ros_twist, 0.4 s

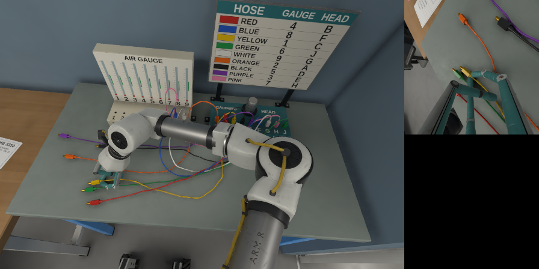R 448 122 13, -16 49 -86, 25 -82 -51, 33, tips 0 53 154, 7 0 199, -8 0 198. Base. Camera 236 -191 692, 54 -1 -84, 7 -100 6

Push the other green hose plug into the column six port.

twist: {linear: {x: 0.042, y: 0.014, z: 0.025}, angular: {x: 0.00, y: -0.01, z: -0.14}}
gripper: {position: 0.032}
thumb: {thumb_x: 0.000, thumb_y: 0.000, thumb_z: 0.000}
index: {index_x: 0.000, index_y: 0.000, index_z: 0.000}
middle: {middle_x: 0.000, middle_y: 0.000, middle_z: 0.000}
cmd_vel: {linear: {x: 0.000, y: 0.000}, angular: {z: 0.000}}
